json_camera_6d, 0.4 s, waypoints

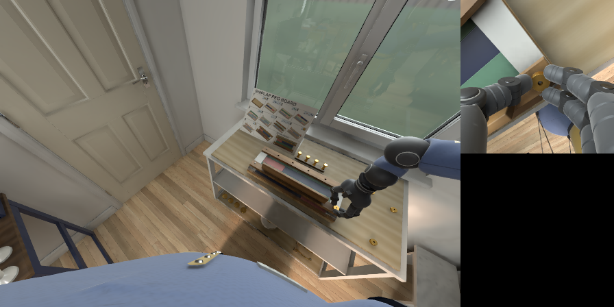R 482 237 692, 0 65 76, 19 75 -63, 12, tips 0 -17 175, 15 17 178, -15 18 177. Base. Camera 1515, -1 -65 -76
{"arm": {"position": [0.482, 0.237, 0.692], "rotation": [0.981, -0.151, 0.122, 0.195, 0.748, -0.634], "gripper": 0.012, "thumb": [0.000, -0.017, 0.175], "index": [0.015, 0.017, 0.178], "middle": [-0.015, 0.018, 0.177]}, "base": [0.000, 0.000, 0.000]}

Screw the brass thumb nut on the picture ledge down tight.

{"arm": {"position": [0.482, 0.239, 0.693], "rotation": [0.953, -0.232, 0.192, 0.302, 0.727, -0.617], "gripper": 0.000, "thumb": [0.000, 0.001, 0.167], "index": [0.015, -0.002, 0.170], "middle": [-0.015, 0.004, 0.172]}, "base": [0.000, 0.000, 0.000]}
